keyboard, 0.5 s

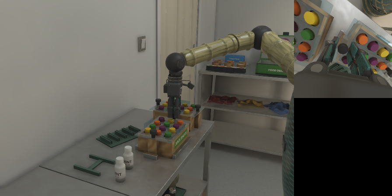R 120 461 1239, 0 100 0, -25 0 -97, 37. Base. Camera 1399, 0 30 95, 100 1 0

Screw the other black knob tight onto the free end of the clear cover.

> q16
